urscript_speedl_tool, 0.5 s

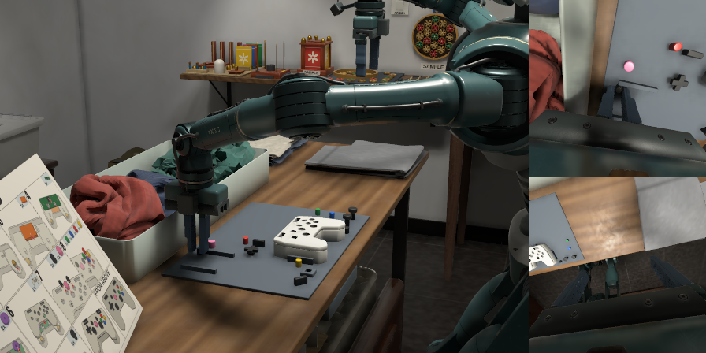R 238 251 1707, 0 100 0, 37 0 93, 110. L -130 524 1290, 0 100 0, 93 0 -37, 14. Base. Camera 1381, 0 29 96, 100 1 0

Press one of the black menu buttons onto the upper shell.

speedl(in_tool([0.000, 0.000, 0.000, 0.00, 0.00, 0.00]), a=5) # right
rq_move(0) # right
speedl(in_tool([-0.001, 0.001, -0.008, 0.00, 0.00, 0.00]), a=5) # left
rq_move(254) # left
set_base([0.000, 0.000, 0.000])
